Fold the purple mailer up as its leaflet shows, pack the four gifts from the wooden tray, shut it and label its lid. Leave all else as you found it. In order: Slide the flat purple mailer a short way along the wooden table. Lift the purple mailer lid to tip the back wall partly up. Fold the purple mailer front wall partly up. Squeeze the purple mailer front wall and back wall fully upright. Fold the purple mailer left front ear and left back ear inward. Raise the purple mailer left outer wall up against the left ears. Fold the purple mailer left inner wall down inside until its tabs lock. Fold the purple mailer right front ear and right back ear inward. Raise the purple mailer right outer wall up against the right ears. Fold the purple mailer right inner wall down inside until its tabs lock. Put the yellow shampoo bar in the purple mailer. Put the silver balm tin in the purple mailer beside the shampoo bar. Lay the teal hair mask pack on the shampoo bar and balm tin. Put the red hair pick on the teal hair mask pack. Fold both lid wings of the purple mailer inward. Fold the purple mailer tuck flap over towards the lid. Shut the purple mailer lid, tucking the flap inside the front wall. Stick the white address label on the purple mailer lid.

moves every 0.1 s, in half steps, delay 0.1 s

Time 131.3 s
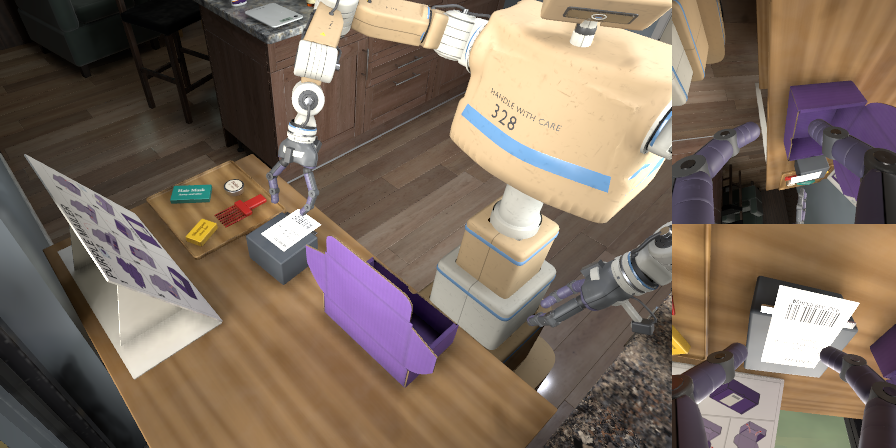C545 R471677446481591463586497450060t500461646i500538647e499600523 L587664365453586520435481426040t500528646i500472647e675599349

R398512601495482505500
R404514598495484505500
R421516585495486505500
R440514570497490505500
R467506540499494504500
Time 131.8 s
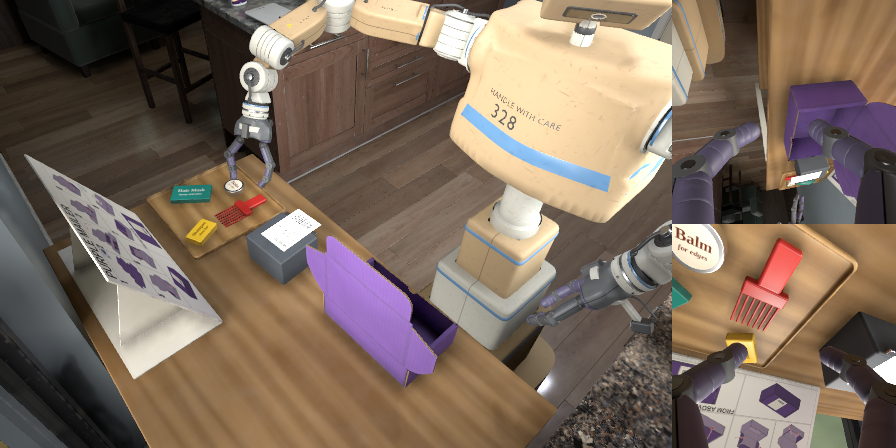C545 R445681471484589457593498463060t500461646i500538647e498605536 L587664365453586520435481426040t500528646i500472647e675599349

hold
hold
R504496499
hold
hold
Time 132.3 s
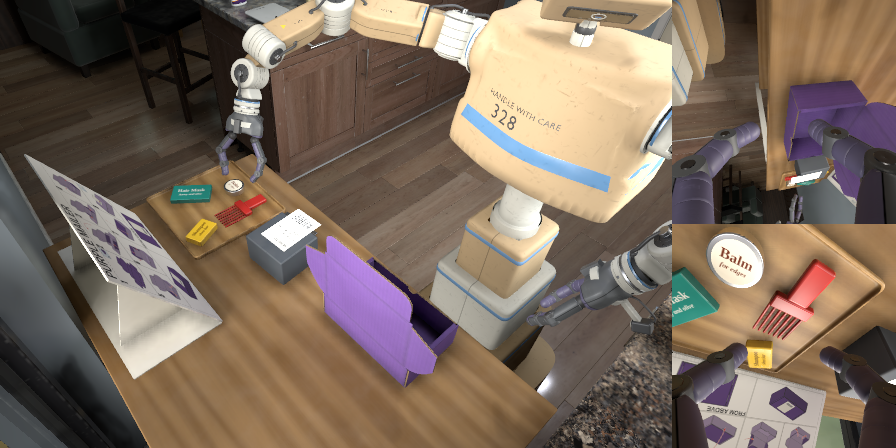C545 R440682476484588456594500466060t500461646i500538647e498606536 L587664365453586520435481426040t500528646i500472647e675599349

hold
R504496501
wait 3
B502500500
B509501501
B519502501
L499500496 B528502501
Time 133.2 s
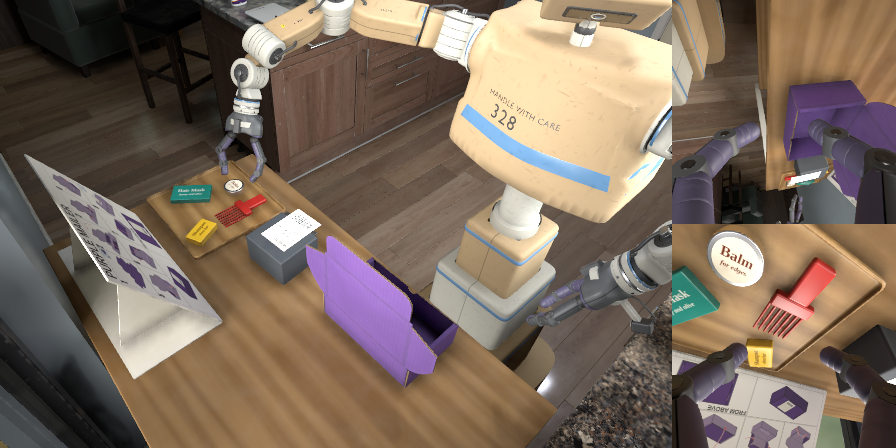C545 R440682475484588456594500466060t500461646i500538647e497606535 L586664364453586519435481426040t500528646i500472647e674599348

B534503502
B536503502
B534503502
B530502502
B522502501
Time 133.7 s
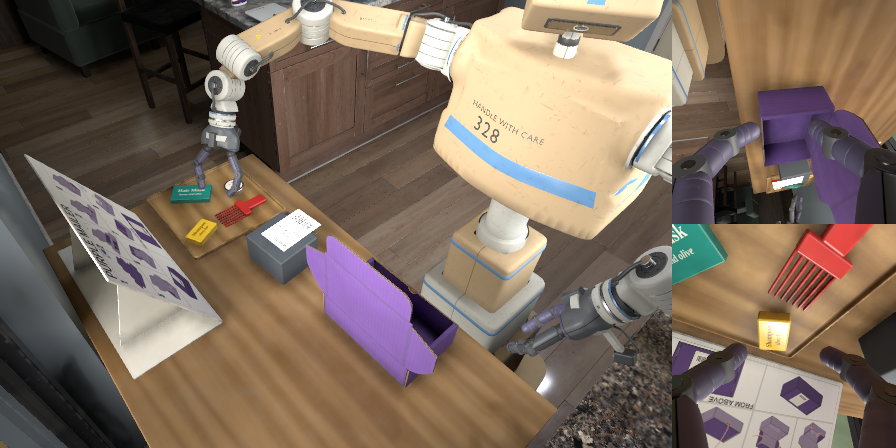C545 R427682461484588456594500466060t500461646i500538647e485606522 L574664351453586519435481426040t500528646i500472647e663599336

B512501501
hold
hold
hold
hold
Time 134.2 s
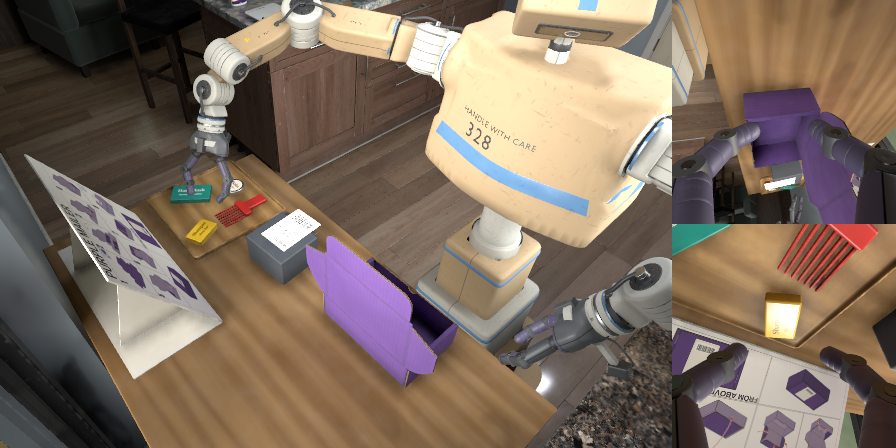C545 R423682457484588456594500467060t500461646i500538647e481606519 L571664347453586519436481426040t500528646i500472647e660599332

R499504496
R497524488500504500500
R492548477500506500500
R490564470500506500500
R488564470500506500500
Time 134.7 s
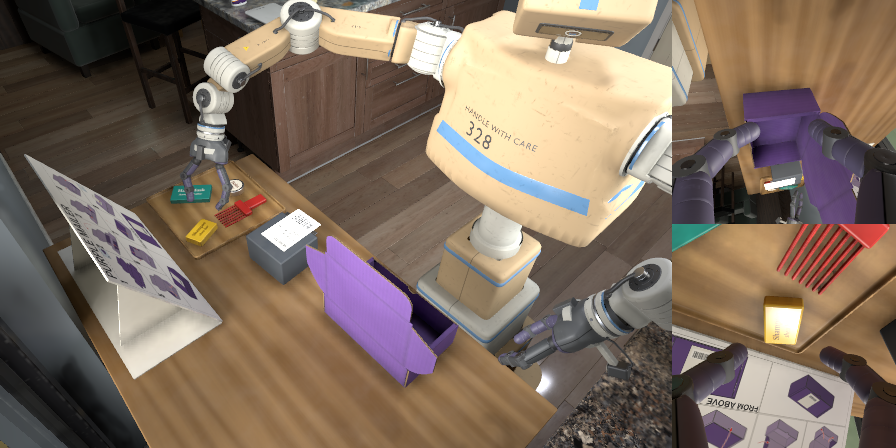C545 R422687454484588456594500465060t500461646i500538647e480609514 L571664347453586519436481426040t500528646i500472647e659599332

R491556475500506500500
R494544479
R496530485499502502500
R497520490
R501510496
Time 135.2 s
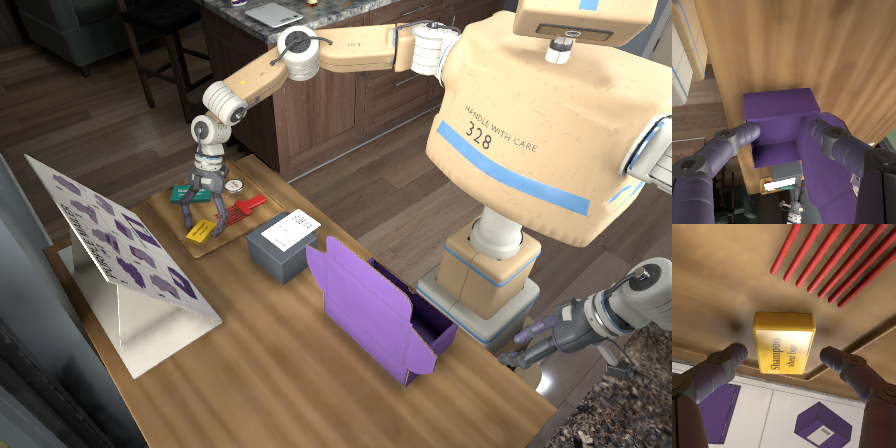C545 R419702447483588457592499461060t500461646i500538647e479619504 L571664347453586519436481426040t500528646i500472647e659599332

hold
hold
Ri500501500
Rt500505500i500495500
hold
hold
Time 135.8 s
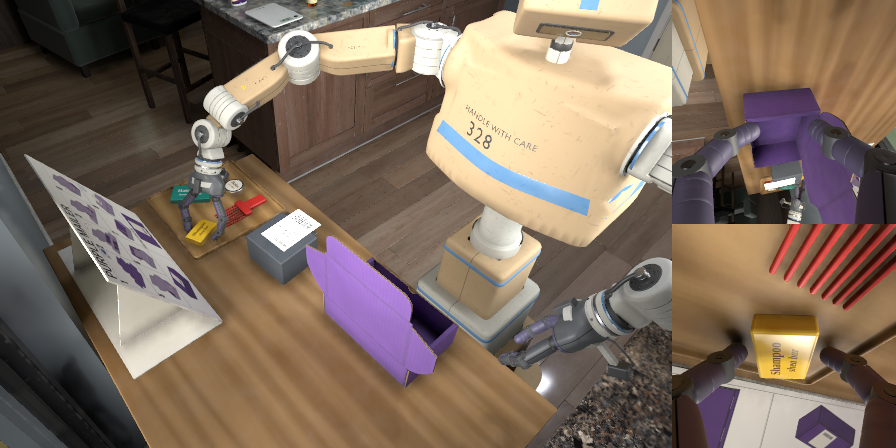C545 R419703447482588456592500461060t500462646i500538646e479620502 L571664347453586519436481426040t500528646i500472647e659599332

Rt500505500i500495500
Rt500505500i500495500
Rt500505500
Rt500505500i500495500
Rt500505500i500495500
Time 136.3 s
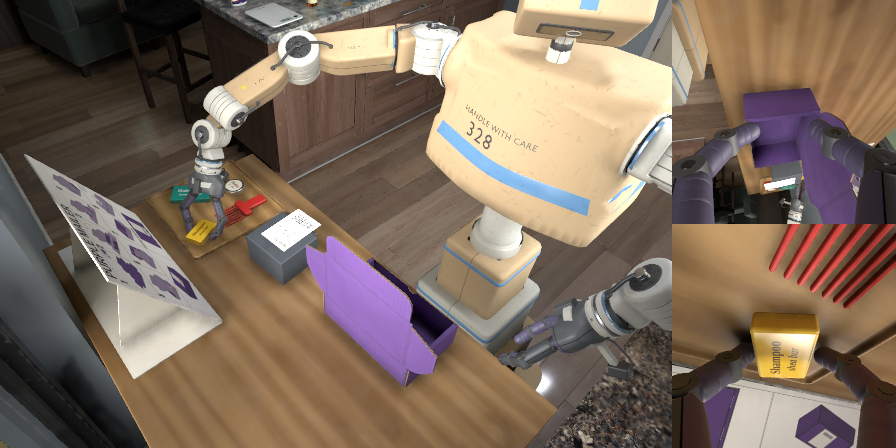C545 R419703446482588456592500461046t500469646i500532646e479620502 L571664347453586519436481426040t500528646i500472647e659599332

Rt500505500i500495500
Rt500505500i500495500
Rt500502499i500497499
Rt500505498i500492498
Rt500509498i500487497
Rt500509498i500487497
R503496503t500509498
R505484503t500509498i500487497
R507464502
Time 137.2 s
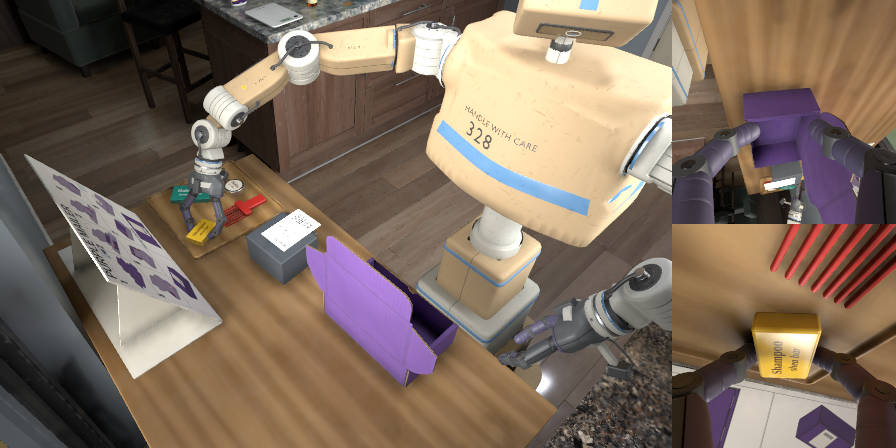C545 R419703446482588457592500461040t500472646i500529646e479620502 L571664347453586519436481426040t500528646i500472647e659599332

R512434499500496500500
R526416495500492500500
R558406485500482500500
R590410472500470500500
R619434458501458498500e508450523
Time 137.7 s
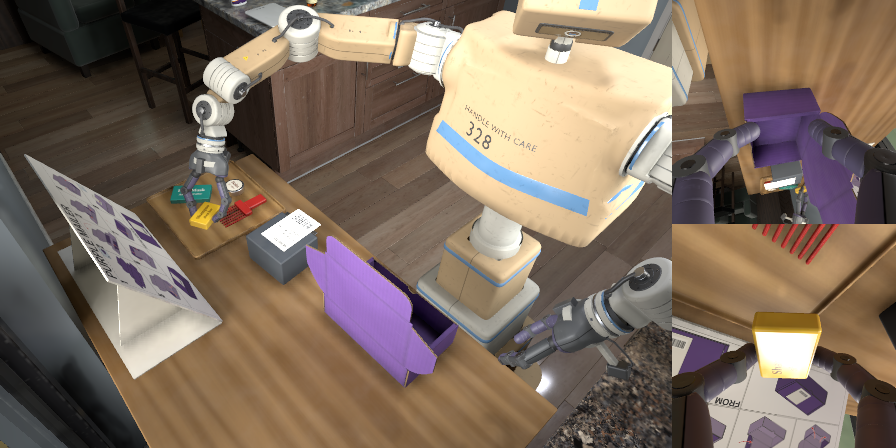C545 R427685444485588455595501470040t500472646i500529646e480609509 L571664347453586519436481426040t500528646i500472647e659599332

R638466449501450498500e506466509
R643488448499448498500
R647494447499446498500
R649496444499446498500
R650496442499446498500
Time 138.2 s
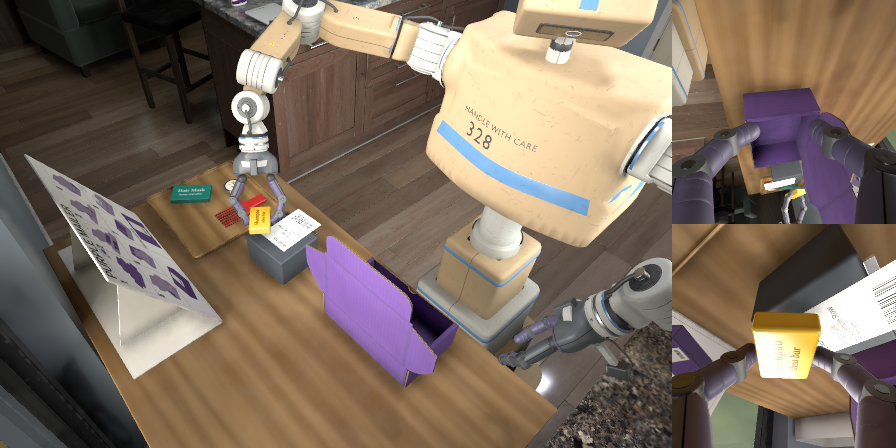C545 R463678431506588454599501514040t500472646i500529646e481601514 L571664347453586519436481426040t500528646i500472647e659599332

R645496445499448498500e503484441
R646498443499448498500e506484428
R644500433499452498500
R637504423499456498500
R619506411500466500500
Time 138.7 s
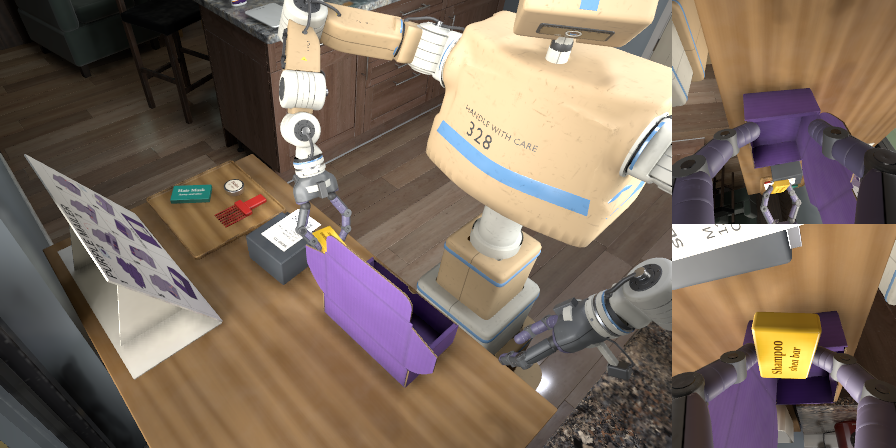C545 R500678414526588461584500555040t500472646i500529646e482598498 L571664347453586519436481426040t500528646i500472647e659599332

R597510406500478500500
R579512413499488498500
R558510429498492499500 L501496504
R531506461
hold
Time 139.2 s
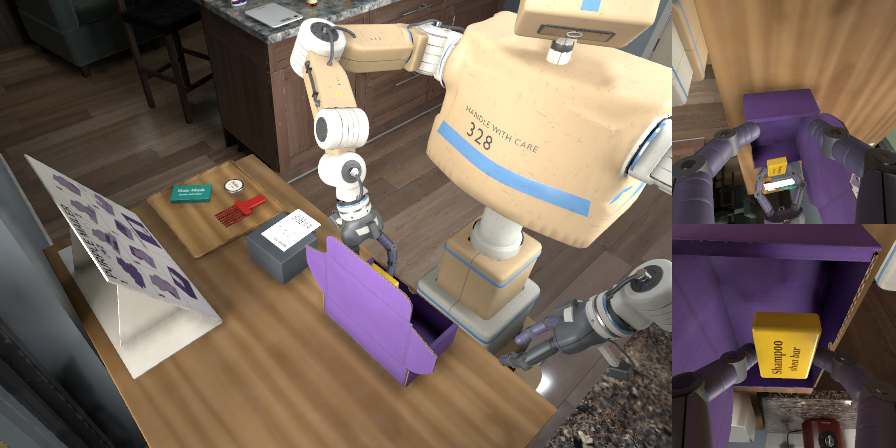C545 R522682393532589466573499568040t500472646i500529646e491601471 L571664347453586519436481426040t500528646i500472647e659599332

hold
R499496504
hold
hold
R499498504
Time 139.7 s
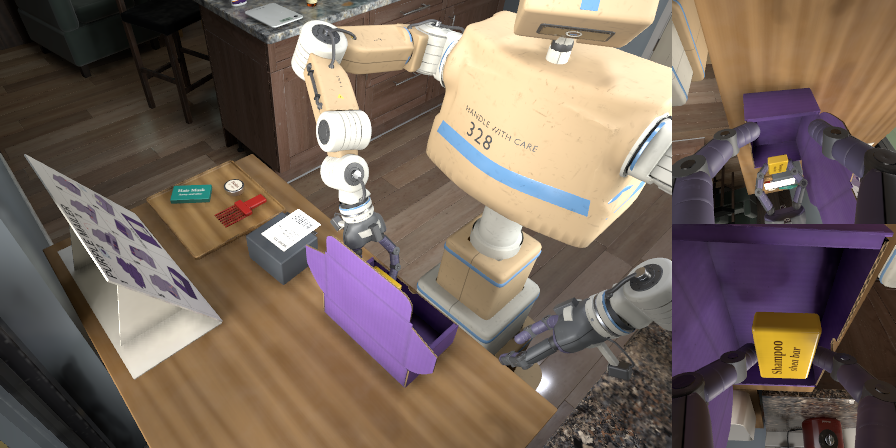C545 R522682392532588466573500568040t500472646i500529646e492601470 L571664347453586519436481426040t500528646i500472647e659599332

R497498505
hold
R499496504
hold
hold
R498526501
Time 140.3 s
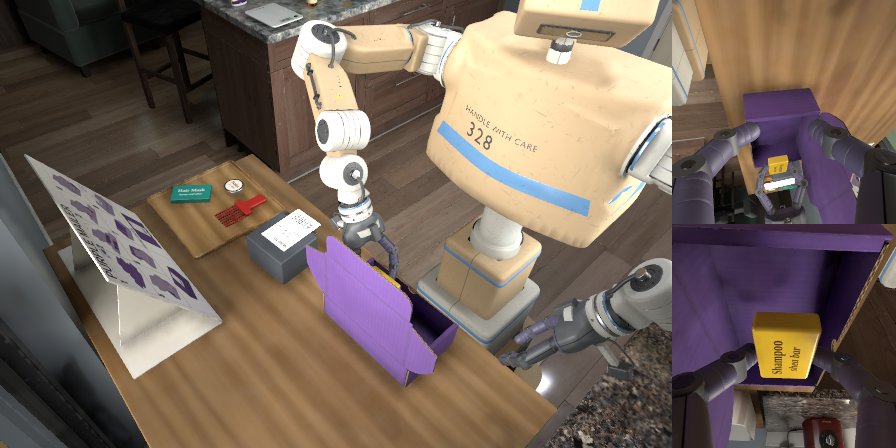C545 R522682392532588466574500568040t500472646i500529646e491601470 L571664347453586519436481426040t500528646i500472647e659599332

R498556499e507532480
R495568497
R493564498
R496554499
R496542501
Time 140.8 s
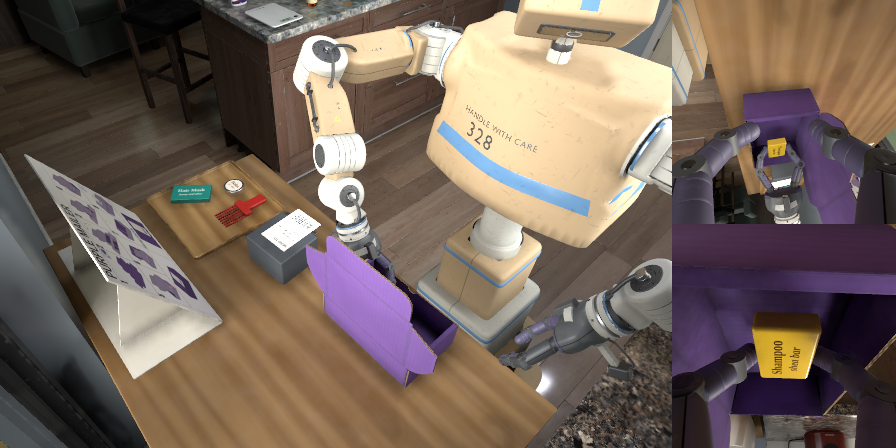C545 R521695391532588466573500568040t500472646i500529646e492609467 L571664347453586519436481426040t500528646i500472647e659599332

R496528501
R498522501
R501512502
R501504504
hold
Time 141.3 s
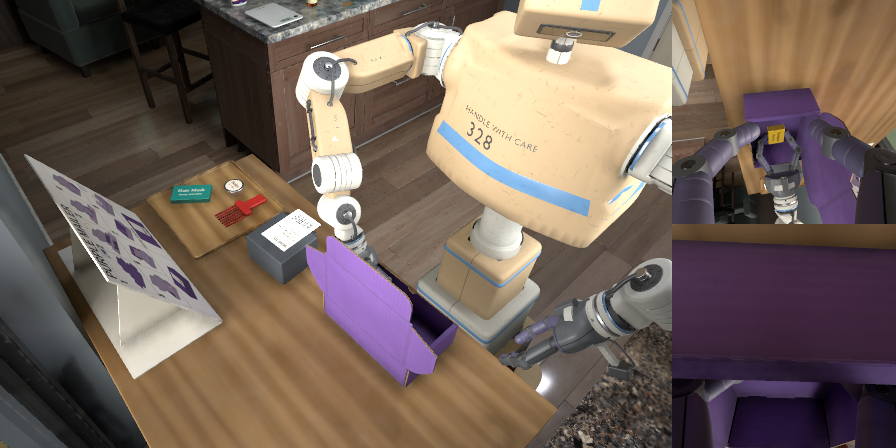C545 R520703390532588466574500568040t500472646i500529646e493615465 L571664347453586519436481426040t500528646i500472647e659599332

hold
Rt500505499i500493499
Rt500501500i500499500
Rt500498500i500502500
Rt500496500i500504500
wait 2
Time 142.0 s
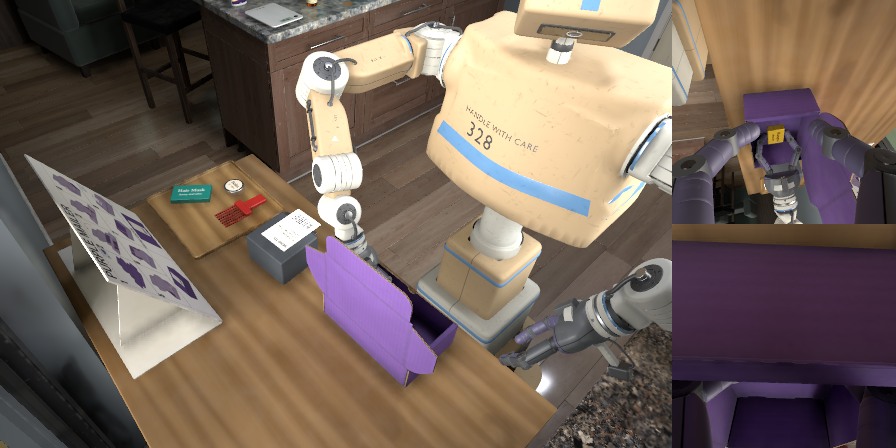C545 R520703391532588465574500568045t500470646i500532646e493615465 L571664347453586519436481426040t500528646i500472647e659599332

Rt500498500
Rt500498500i500502500
R501488504
R503470505t500498500
R502442508i500499500
R502412514i500499500
R485402539500502500500
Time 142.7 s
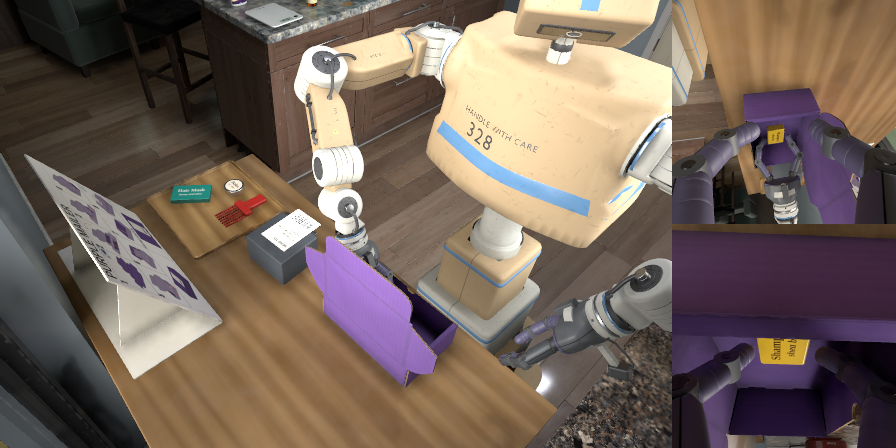C545 R521697391532588465574500568050t500467646i500534646e492611467 L571664347453586519436481426040t500528646i500472647e659599332

R460410577500506500500
R433432607500510500500e461452612
R413460624501514498500e464468629
R405484628501516498500
R399494628502520499500
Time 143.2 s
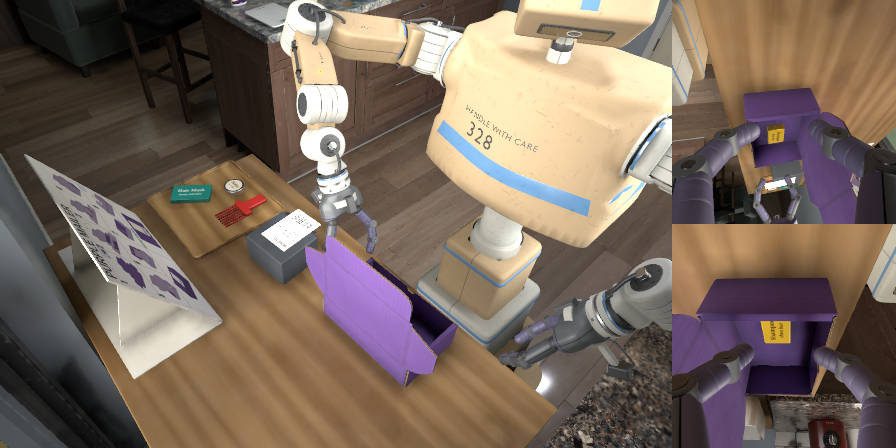C545 R508678411529588463578501562050t500467646i500533646e484598490 L571664347453586519436481426040t500528646i500472647e659599332

R397498626502524499500
R395500627502526499500
R395502627502526499500e514512610
R398500622502524499500
R396500623500526500500
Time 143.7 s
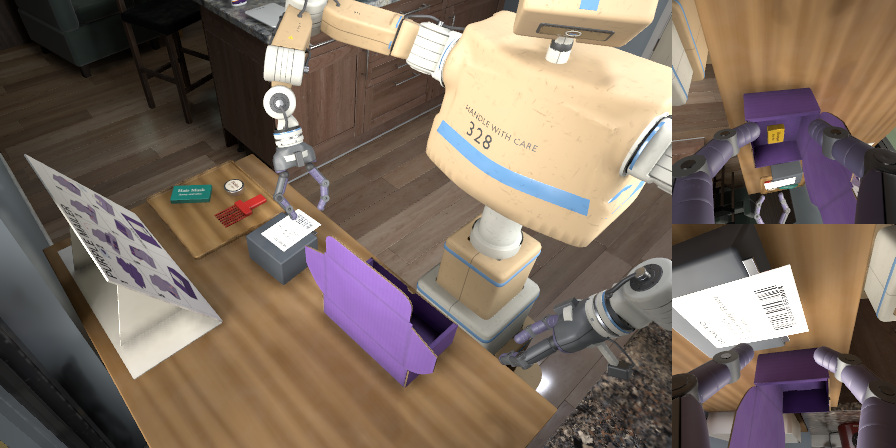C545 R481678443521588458590500545050t500467646i500533646e483600524 L571664347453586519436481426040t500528646i500472647e659599332

R396500624502526501500
R396502624502526501500
R396500623502526501500e510522529
R399502620502526501500
R402508617502526501500
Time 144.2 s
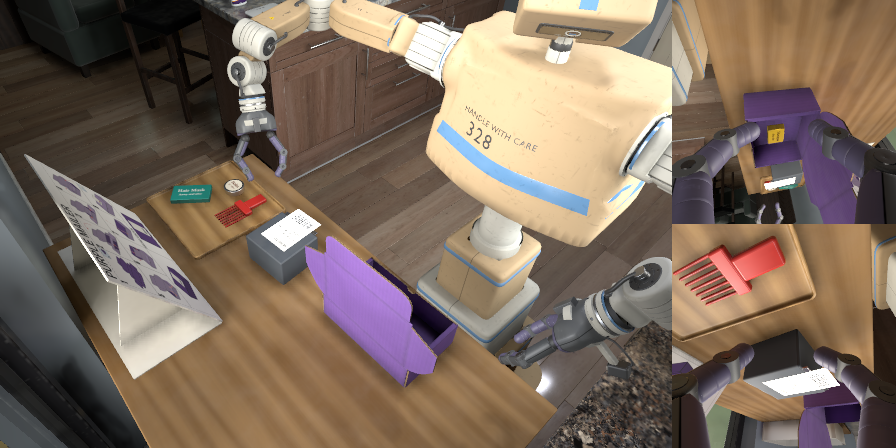C545 R453678474511588454597500523050t500467646i500533646e488606541 L571664347453586519436481426040t500528646i500472647e659599332

R413514601502522501500
R427518585502518501500
R451516558502512501500
R477508529
hold
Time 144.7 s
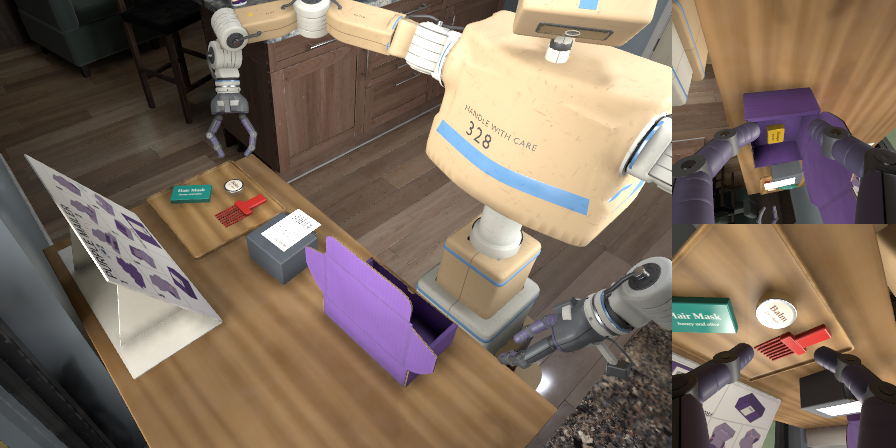C545 R433682497504588453600499506050t500467646i500533646e485608535 L571664347453586519436481426040t500528646i500472647e659599332

hold
hold
hold
hold
R504496499
R506496498
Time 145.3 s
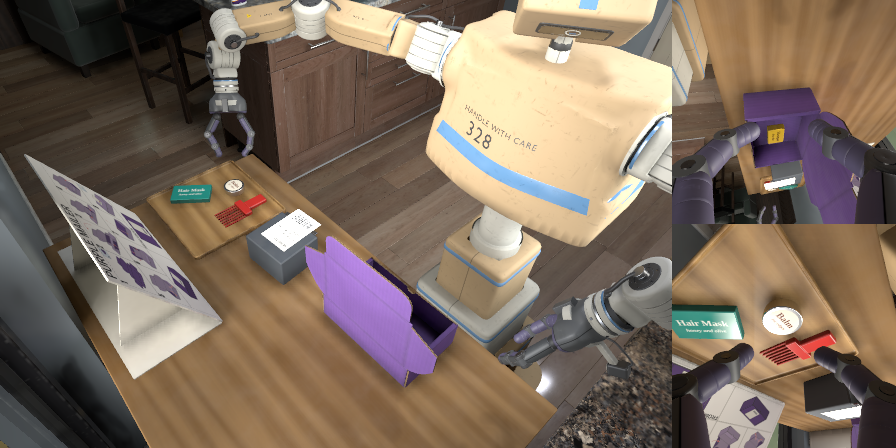C545 R432682498503588453600500505050t500467646i500533646e485608535 L571664347453586519436481426040t500528646i500472647e659599332

hold
hold
hold
R503524487t500490500i500510500
R500552477
R501568473
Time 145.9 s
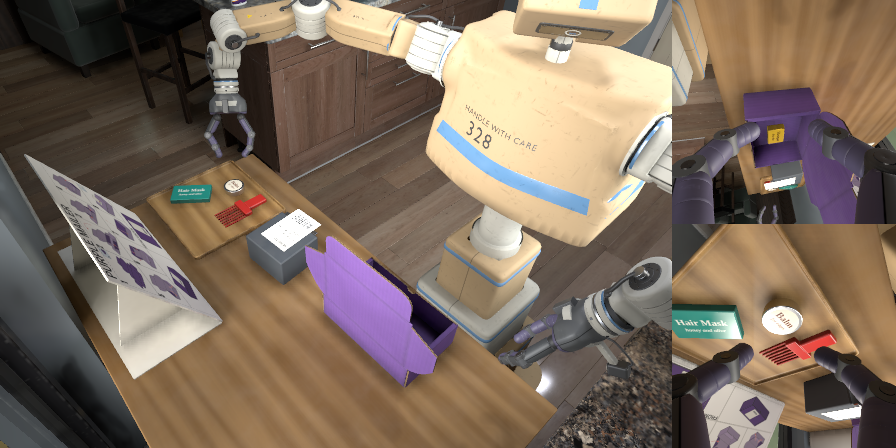C545 R432684497503588453600500505053t500465646i500534646e485609535 L571664347453586519436481426040t500528646i500472647e659599332

R501564473
R502552477
R503542481
R502530485
R503520487
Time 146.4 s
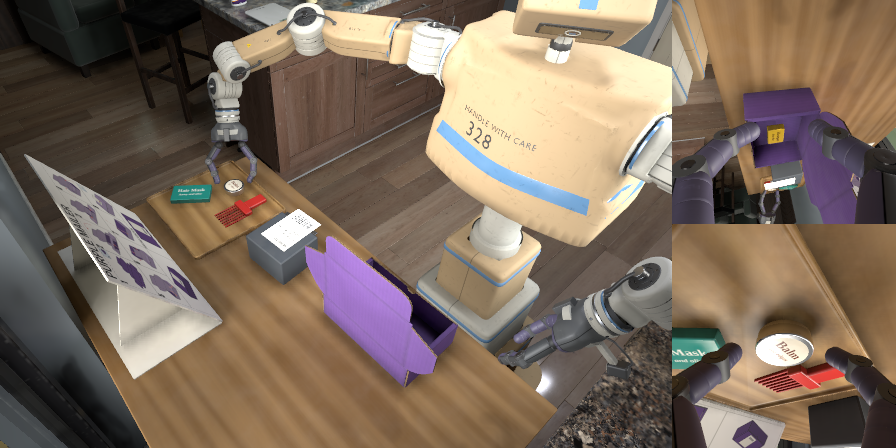C545 R431700491503588453600499506069t500457646i500543646e483617531 L571664347453586519436481426040t500528646i500472647e659599332

R504510493
hold
Ri500500501
hold
Rt500505501i500495501
Rt500505500
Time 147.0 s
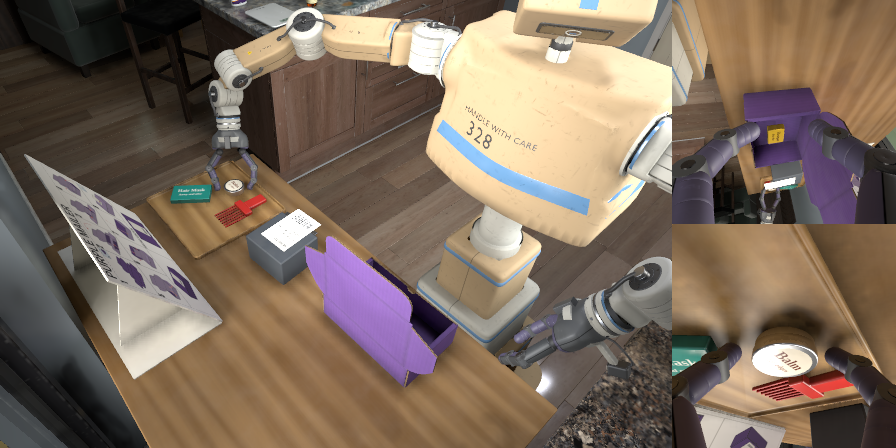C545 R431703489503588453600499505069t500456646i500542646e483618530 L571664347453586519436481426040t500528646i500472647e659599332

Rt500505500
R502500501t500505500i500495500
Rt500505500i500495500
Rt500505500
Rt500505500i500501500
Rt500505500i500501500
Rt500505500
Rt500505500
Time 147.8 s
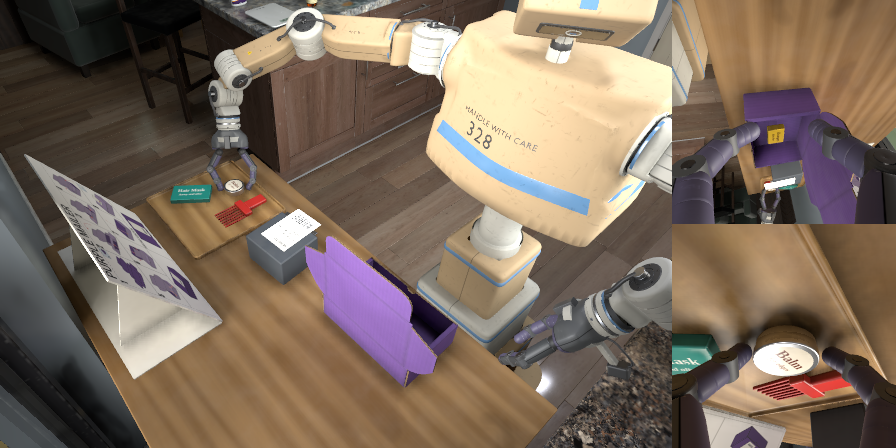C545 R431703489503588453600500505057t500466646i500540646e483618530 L571664347453586519436481426040t500528646i500472647e659599332

Rt500505500
Rt500505500
Rt500505500
Rt500506500
hold
Rt500506499
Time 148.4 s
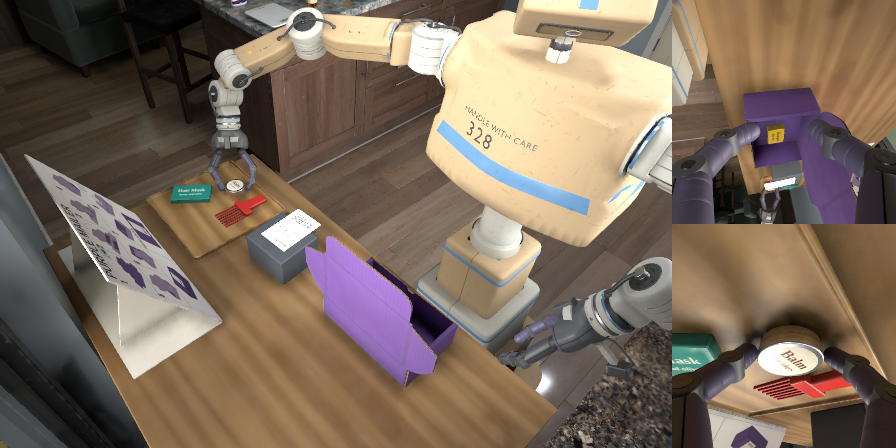C545 R431703489502588453600500505053t500471647i500540646e483618530 L571664347453586519436481426040t500528646i500472647e659599332

Rt500506499
Rt500501499
Rt500504499i500494500
Rt500507498i500488499
R505498503t500510497i500485498
R504484501t500509498
R504464501t500509498
R511436493
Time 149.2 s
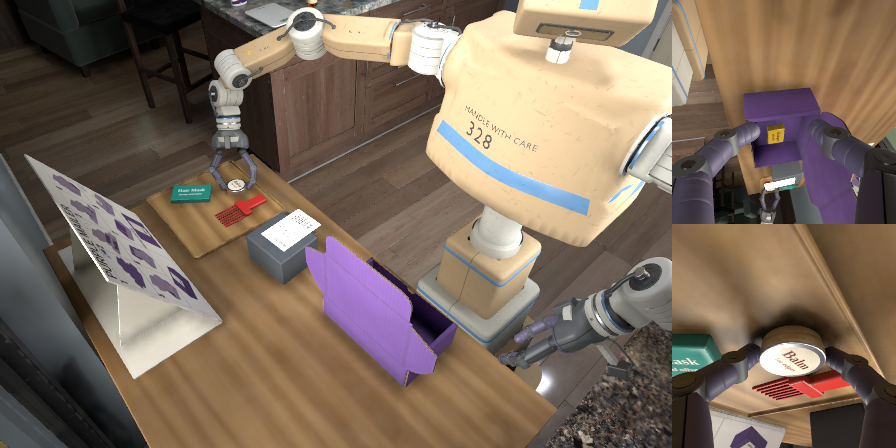C545 R431702489503588453600500505049t500474646i500539646e483618530 L571664347453586519436481426040t500528646i500472647e659599332

R522416482500496500500
R545406459500490500500
R568408435500484500500
R589436415500478500500
R604464398499474498500
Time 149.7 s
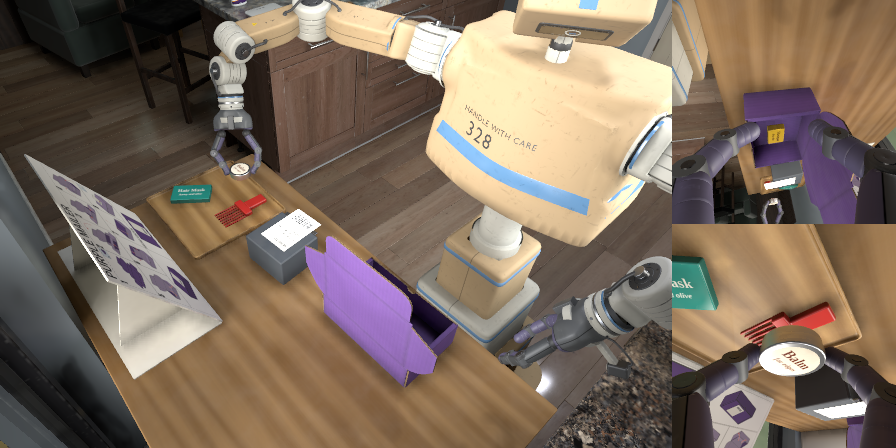C545 R439682481505588453599500511049t500474646i500539646e486609537 L571664347453586519436481426040t500528646i500472647e659599332

R610486392499472498500
R610494390499472498500
R612496390499474498500e481492445
R612496390499474498500e480486431
R615496387498472499500e480488416
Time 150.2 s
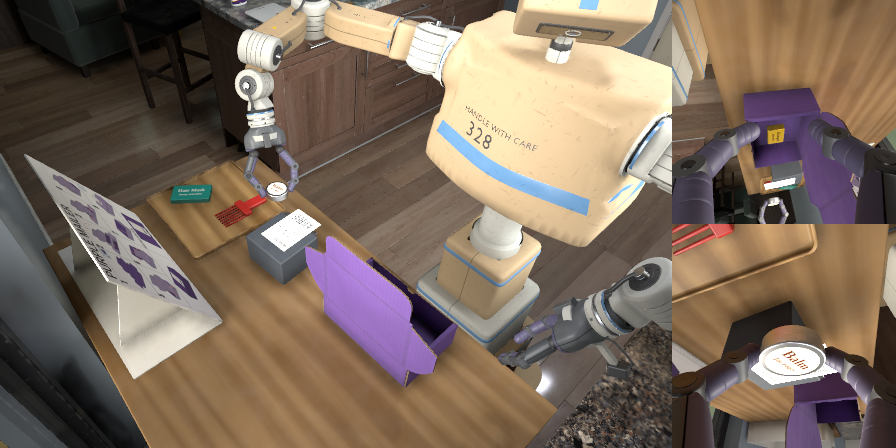C545 R466678453515589457594500534049t500474646i500539646e484607531 L571664347453586519436481426040t500528646i500472647e659599332

R612498392498474499500e484490407
R612498390499474498500
R610498390499474498500
R607500389499476498500
R607500387498480499500
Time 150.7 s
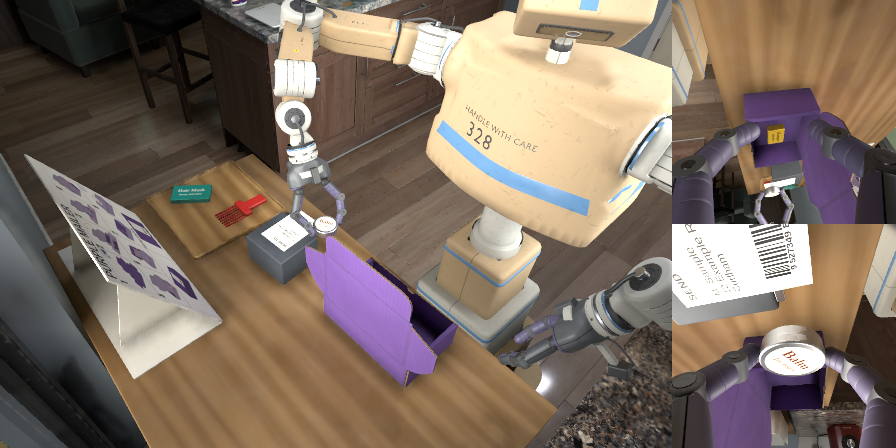C545 R495678425525589462584500555049t500474646i500539646e480604506 L571664347453586519436481426040t500528646i500472647e659599332

R604504384498484499500
R599508387498490501500
R595508388498492501500e558504373
R587508397498494501500
R570506413498496501500
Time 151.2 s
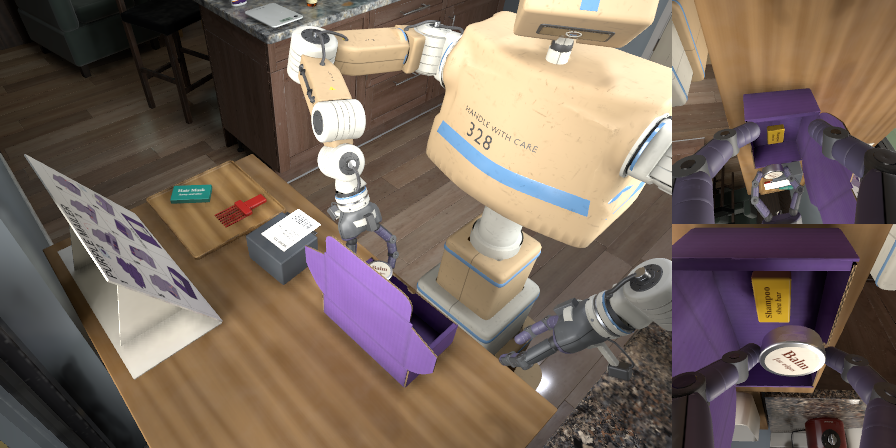C545 R522680394531589466575499566049t500474646i500539646e490605471 L571664347453586519436481426040t500528646i500472647e659599332

R557506433498496499500
R528502466
R508498490498500501500
R499496502
hold
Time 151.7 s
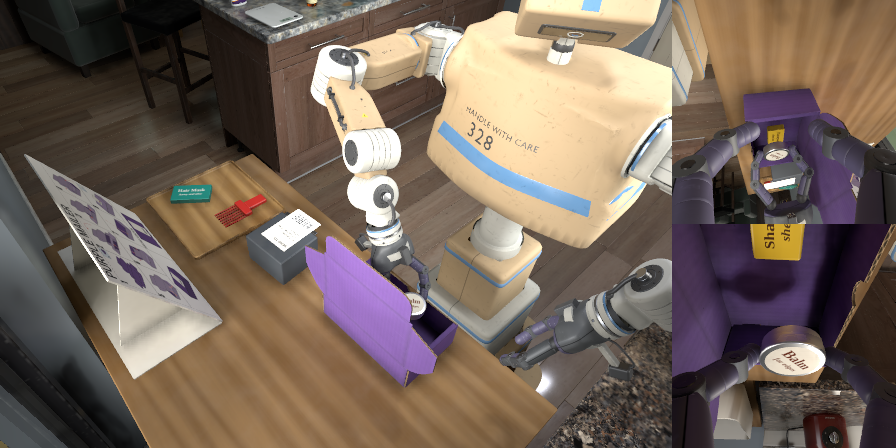C545 R534682379532588466573499568049t500474646i500539646e501607457 L571664347453586519436481426040t500528646i500472647e659599332

hold
hold
R500498506
R498498507
hold
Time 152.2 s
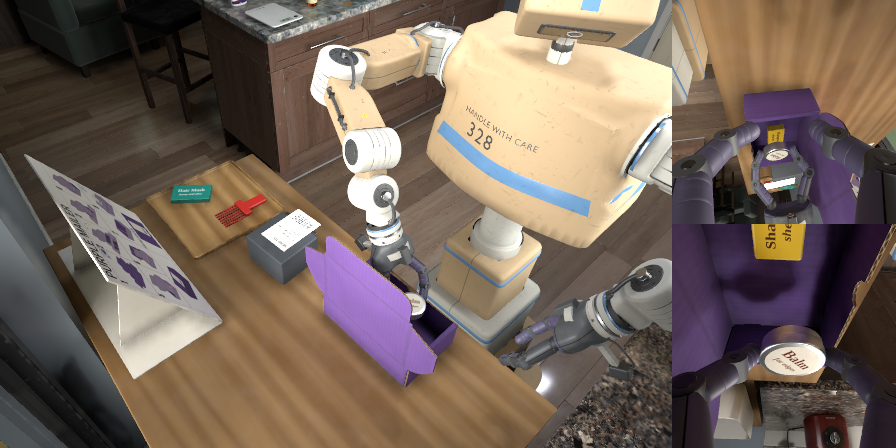C545 R534682379532588466573500568049t500474646i500539646e501607457 L571664347453586519436481426040t500528646i500472647e659599332

hold
hold
R499526502
R494554502
R492568500500498500500
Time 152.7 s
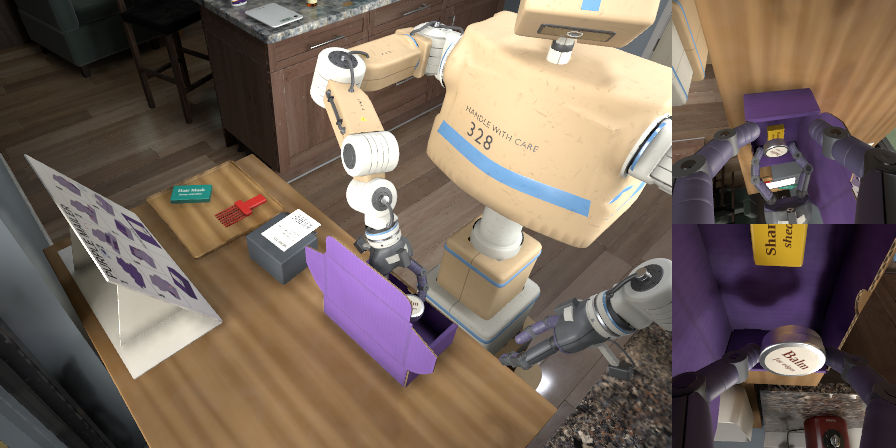C545 R534686379532588466573500568049t500474646i500539646e500608457 L571664347453586519436481426040t500528646i500472647e659599332

R493564498
R496554499
R496542499
R496532501
R498522501
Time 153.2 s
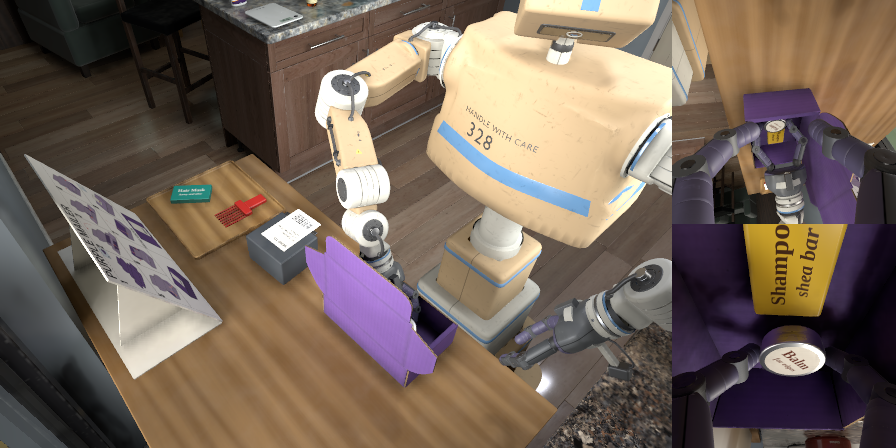C545 R532701378533588467572499569049t500474646i500539646e502618454 L571664347453586519436481426040t500528646i500472647e659599332

R499512504
R499502504
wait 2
Rt500504499i500493499
Rt500501500i500500501
Rt500498500i500502500
Rt500496500i500504500
hold
